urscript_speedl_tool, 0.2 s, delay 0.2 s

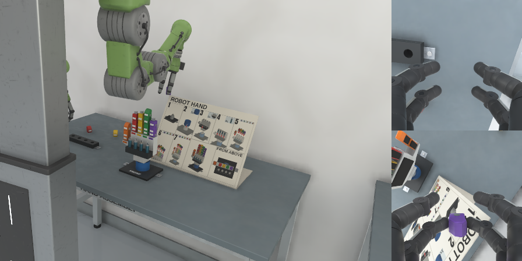R -100 379 1466, -21 98 0, -7 -1 100, 42, tips 19 -29 146, 18 29 147, -18 18 144, -18 -18 144. L -596 601 1594, 0 100 0, -92 0 39, 42, tips 18 29 146, 18 -29 146, -18 -28 147, -18 29 147. Base. Camera 1442, 3 35 94, 100 -9 0

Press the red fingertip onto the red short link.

speedl(in_tool([0.002, 0.000, 0.000, 0.00, 0.00, 0.00]), a=5) # right
rq_move(171) # right
set_thumb([0.000, 0.000, 0.000]) # right
set_index([0.000, 0.000, 0.000]) # right
set_middle([0.000, 0.000, 0.000]) # right
set_ring([0.000, 0.000, 0.000]) # right
speedl(in_tool([0.000, 0.000, 0.000, 0.00, 0.00, 0.00]), a=5) # left
rq_move(171) # left
set_thumb([0.000, 0.000, 0.000]) # left
set_index([0.000, 0.000, 0.000]) # left
set_middle([0.000, 0.000, 0.000]) # left
set_ring([0.000, 0.000, 0.000]) # left
set_base([-0.099, 0.236, -0.60])
